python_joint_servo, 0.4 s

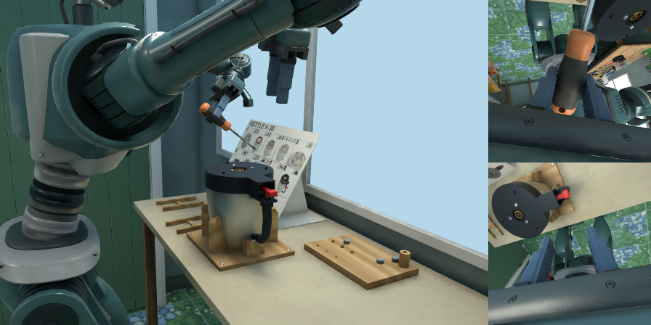R joints 129 54 -97 117 -53 90 75, 345 -169 1174, 0 21 -98, -17 -96 -21, 44. L joints 112 51 -114 89 -31 101 38, 377 216 1092, -62 -41 -67, 16 -90 41, 32. Torso joints 411. Base. Camera -63 -829 1207, 45 87 -21, 89 -46 1
right.servo_j([2.244, 0.949, -1.688, 2.044, -0.928, 1.579, 1.306])
right.gripper.move(0.044)
left.servo_j([1.960, 0.884, -1.989, 1.555, -0.543, 1.770, 0.656])
left.gripper.move(0.032)
torso.move(0.411)
base.move(0.000, 0.000, 0.000)

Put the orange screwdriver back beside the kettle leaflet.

right.servo_j([2.221, 1.212, -1.799, 2.101, -1.103, 1.692, 1.080])
left.servo_j([1.853, 0.844, -2.005, 1.516, -0.952, 1.742, -0.013])
left.gripper.move(0.000)
